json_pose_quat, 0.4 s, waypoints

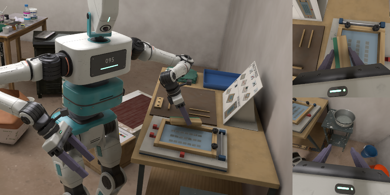R 451 -338 992, 54 45 -71, 64 -77 0, 80. L 388 328 915, 32 39 -86, 76 -65 -1, 59. Base. Camera 1178 -876 1719, -60 67 -45, 71 70 9
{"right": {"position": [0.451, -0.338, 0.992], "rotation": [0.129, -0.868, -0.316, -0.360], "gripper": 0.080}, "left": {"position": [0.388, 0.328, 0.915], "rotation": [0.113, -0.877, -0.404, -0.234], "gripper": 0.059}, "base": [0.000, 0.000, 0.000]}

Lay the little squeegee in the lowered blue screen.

{"left": {"position": [0.433, 0.273, 0.901], "rotation": [0.077, -0.925, -0.276, -0.247], "gripper": 0.049}}
